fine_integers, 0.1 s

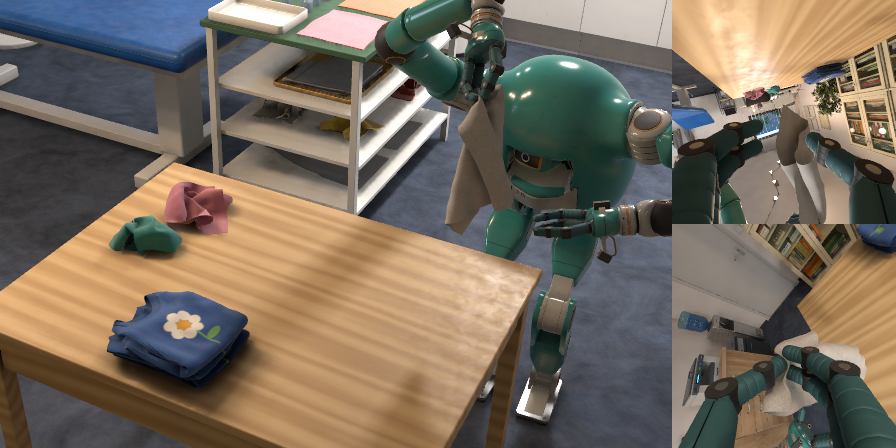R 626 -23 1230, 78 29 -55, -26 -65 -71, 0, tips 0 -5 143, 12 6 145, -12 7 146. L 585 118 962, 33 -92 -20, 91 26 31, 44, tips 0 31 145, 12 -30 146, -12 -30 146. Base. Camera 2165 428 1978, -75 -36 -55, -45 89 2
62576,-2282,123036,-22111,7668,-9716,0,0,-512,14301,1152,641,14531,-1152,697,14562,58484,11750,96201,12714,13061,-6452,4417,0,3136,14536,1151,-2986,14648,-1151,-2994,14623,0,0,0

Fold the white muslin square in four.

62103,-2064,123979,-21600,8432,-9142,0,0,398,13864,1152,-235,14138,-1151,-172,14224,59164,10116,96073,11993,12811,-7882,4534,0,3159,14537,1151,-3086,14648,-1151,-3055,14622,11,-2,0
